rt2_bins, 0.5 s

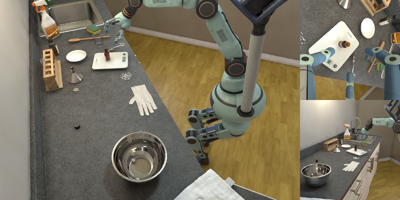R 668 10 196, 57 6 -82, 50 -82 29, 75, tips 0 -45 146, 39 23 146, -39 23 147. Camera 231 1058 838, 15 -67 -73, -98 -20 -1

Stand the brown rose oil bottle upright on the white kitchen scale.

1 128 128 128 128 128 128 119 128 128 128 128 128 128 128 128 128
